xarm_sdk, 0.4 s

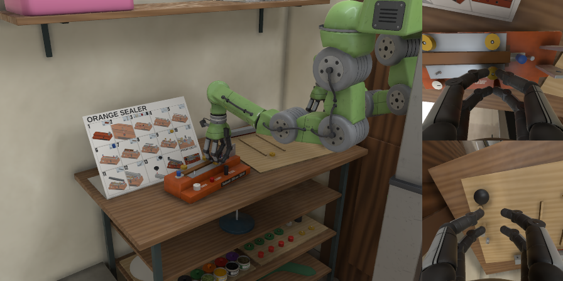R 421 -359 135, 0 0 -100, 43 90 0, 28, tips 18 -22 146, 18 22 146, -18 22 147, -18 -22 147. L 530 175 88, 0 0 -100, -5 -100 0, 9, tips 18 11 145, 18 -13 145, -18 -6 144, -18 7 144. Base. Camera -373 1157 716, 64 -67 -38, -73 -69 -1
right.set_servo_cartesian([420.7, -359.4, 134.9, 179.9, -0.2, 154.7])
right.set_gripper_position(189)
right.move_thumb(18.4, -21.7, 146.3)
right.move_index(18.4, 22.3, 146.4)
right.move_middle(-18.4, 22.0, 146.8)
right.move_ring(-18.4, -22.0, 146.6)
left.set_servo_cartesian([530.4, 175.2, 88.5, -179.8, -0.2, -3.1])
left.set_gripper_position(58)
left.move_thumb(17.9, 11.3, 145.1)
left.move_index(18.4, -13.4, 145.4)
left.move_middle(-18.4, -6.1, 143.6)
left.move_ring(-18.4, 6.9, 143.6)
base.move(0.0, 0.0, 0.0)

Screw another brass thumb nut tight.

right.set_servo_cartesian([421.5, -359.0, 134.8, 179.9, -0.2, 154.7])
right.move_thumb(18.4, -22.0, 146.2)
right.move_index(18.4, 22.4, 146.1)
right.move_middle(-18.4, 22.7, 147.0)
right.move_ring(-18.4, -22.0, 146.7)
left.set_servo_cartesian([531.4, 181.4, 83.8, -180.0, 0.3, -28.4])
left.set_gripper_position(0)
left.move_thumb(18.9, 9.1, 144.1)
left.move_index(18.4, -7.8, 143.8)
left.move_middle(-18.4, -7.7, 144.2)
left.move_ring(-18.4, 8.5, 144.3)
base.move(-0.2, -0.1, 0.0)
